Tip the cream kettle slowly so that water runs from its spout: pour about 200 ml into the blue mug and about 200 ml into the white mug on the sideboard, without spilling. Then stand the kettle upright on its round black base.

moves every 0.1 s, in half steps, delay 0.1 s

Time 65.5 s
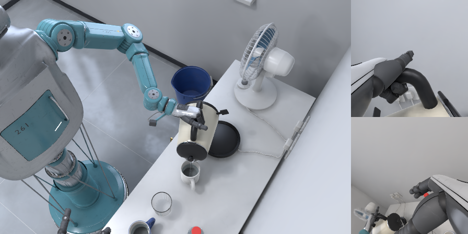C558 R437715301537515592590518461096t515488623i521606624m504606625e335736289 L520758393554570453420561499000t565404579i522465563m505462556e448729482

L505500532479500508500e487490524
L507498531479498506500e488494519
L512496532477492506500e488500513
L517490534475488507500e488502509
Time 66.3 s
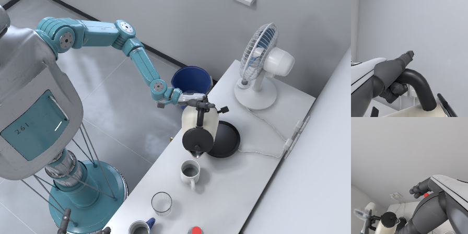C558 R437715301537515592590518461096t515488623i521606624m504606625e335736289 L527757406555549433418548467000t565404579i522465563m505462556e440731488

L518496536471482502500e485518493
L516498537471482502500e483522489
L513500536470482500500e482524487
L513502534470482500500e483526483
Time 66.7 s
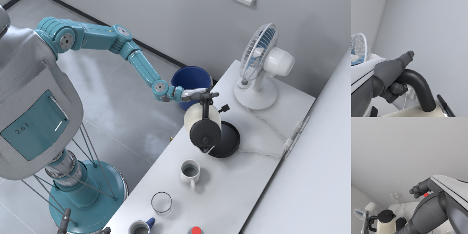C558 R437715301537515592590518461096t515488623i521606624m504606625e335736289 L532757414564534431423537447000t565404579i522465563m505461556e436736487

L513506534470482498500e484526480
L511508534469484497500e485526478
L508510533469484497500e484526474
L507514531469482497500e487526471
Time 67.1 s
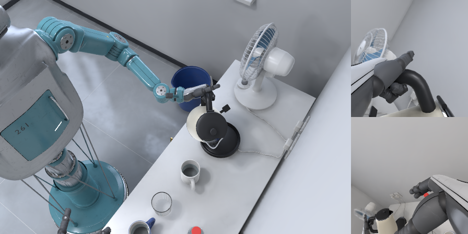C558 R437715301537515592590518461096t515488623i521606624m504606625e335736289 L535758421573516433432524431000t565405579i522465563m505461555e432742482

L507516530468482495500e492524467
L506518528468482495500e494524466
L504520528467482493500e497522463
L504524528467482491500e500520460
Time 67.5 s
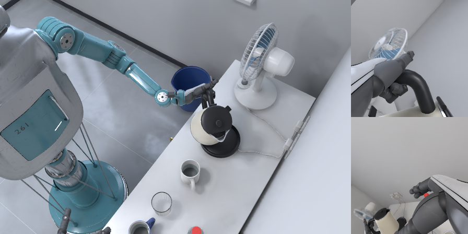C558 R437715301537515592590518461096t515488623i521606624m504606625e335736289 L537761428581498442442511419000t566405579i521465563m505461555e429747476

L503526526467482491500e504518454
L502528523467482491500e507516450
L503532520469480490500e513514442
L504534518472478489500e519510435
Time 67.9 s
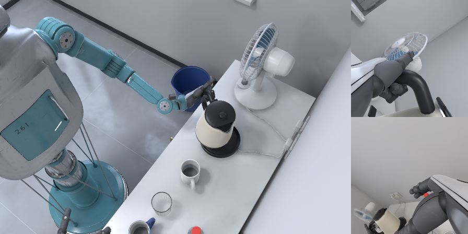C558 R437715301537515592590518461096t515488623i521606624m504606625e335735289 L538767434587480455453496412000t566405579i521465563m505461555e430751467

L505528513480480492500e523508440
L505520507486482497500e521502452
L503508503
L500498500494496500500
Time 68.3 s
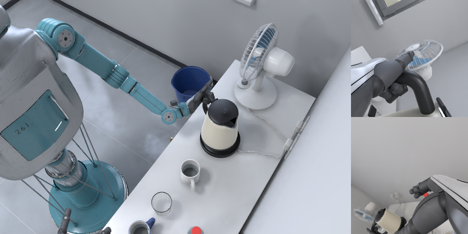C558 R437715301537515592590518461096t515488623i521606624m504606625e335736289 L539774438591470471466488407000t566405579i521465563m505461555e434752455

hold
hold
L501488497500504504500
L500478496505510507500
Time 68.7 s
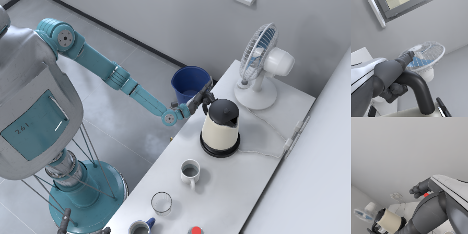C558 R437715301537515592590518461096t515488623i521606624m504606625e335736289 L539774438591469473468487406000t566405579i521465563m505461555e434752454

L499466492510516511500
L497460486516520513500
L495460481519520512500
L493462475521520509500
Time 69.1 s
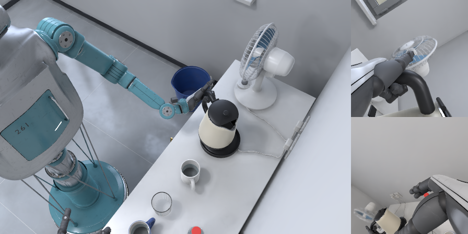C558 R437715301537515592590518461096t515488623i521606624m504606625e335736289 L539769436590480461459494409000t566405579i521465563m505461555e430751463

L493464475520520508500
L493464475520520508500
L490468474521520509500
L490472472522522509500
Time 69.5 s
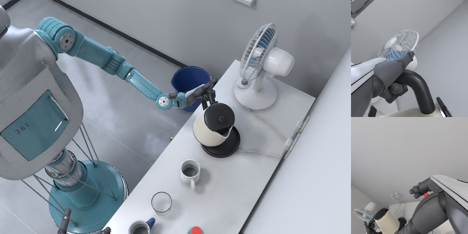C558 R437715301537515592590518461096t515488623i521606624m504606625e335736289 L538763430584494446446507416000t566405579i521465563m505461555e428749473

L487474471524522506500
L487476471524520506500e510476533
L484480470523520504500e513474529
L484482468525520504500e515474529
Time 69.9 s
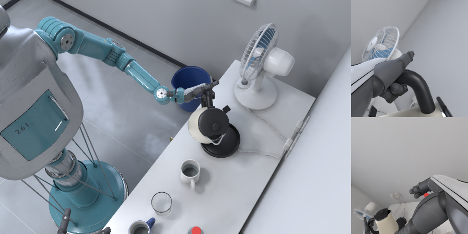C558 R437715301537515592590518461096t515488623i521606624m504606625e335736289 L535759424575509434434519427000t566405579i521465563m505461555e429745480

L482484468525520504500e517472528
L482486468525520504500e518470525
L480488469527520503500e519470523
L477490468528520500500e521470522
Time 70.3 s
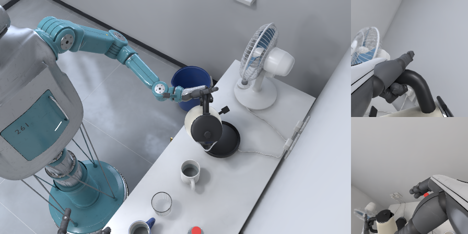C558 R437715301537515592590518461096t515488623i521606624m504606625e335735289 L531757416565523427424531442000t566405579i521465563m505461555e432739485

L476494469528520500500e522470520
L476494469525520499500e523470515
L479494472525516499500e523470511
L482492475525512499500e524472508
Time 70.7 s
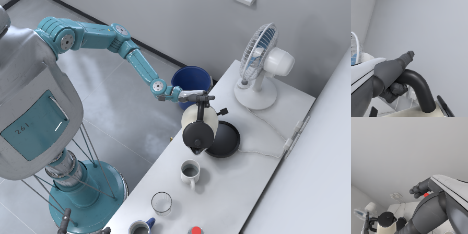C558 R437715301537515592590518461096t515488623i521606624m504606625e335736289 L526757409555537425418541461000t566405579i522465563m505461555e435734489

L488494479525506497500e523478504
L491498482523502498500e523484498
L494506483521502499500e519490493
L494512483521502499500e517496487
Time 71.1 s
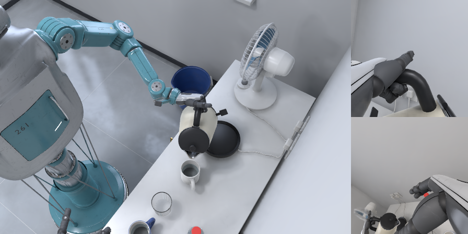C558 R437715301537515592590518461096t515488623i521606624m504606625e335736289 L524757404552547429417549472000t565405579i522465563m505461555e439732489

L493514481523500498500e516498486
L493510481523500498500e516498486
L493502481522500496500e519494489
L493496481522500496500e520492490
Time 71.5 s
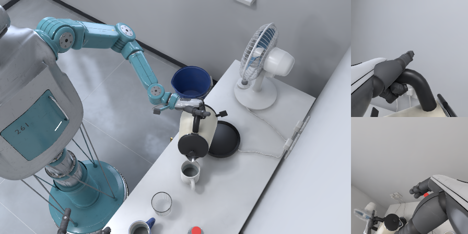C558 R437715301537515592590518461096t515488623i521606624m504606625e335736289 L523761400553555435419554479000t565404579i522465563m505462556e440733486

L494490483521500499500e518490491
L495488487517502500500e515488494
L495490493e512490498
L496492500506500500500e509492501
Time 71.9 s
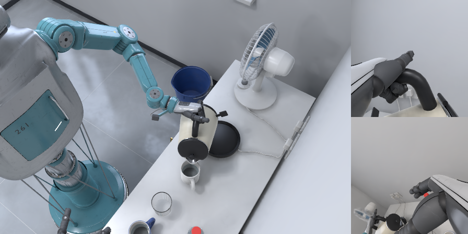C558 R437715301537515592590518461096t515488623i521606624m504606625e335735289 L522761396554561442420558486000t565404579i522465563m505462556e443732484

Le507492502
Le507492502
Le507492502
L499496503
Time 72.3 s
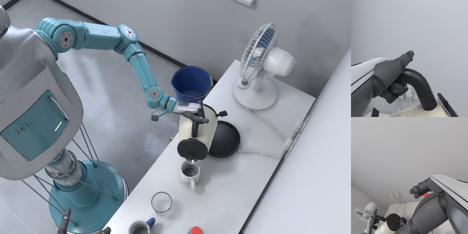C558 R437715301537515592590518461096t515488623i521606624m504606625e335736289 L522761396555561442420559487000t565404579i522465563m505462556e443732484

hold
hold
hold
hold
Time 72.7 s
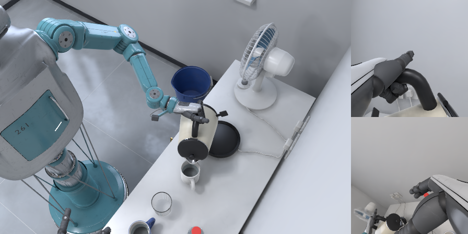C558 R437715301537515592590518461096t515488623i521606624m504606625e335736289 L522761396554561442420559487000t565404579i522465563m505462556e443732484

hold
hold
hold
hold
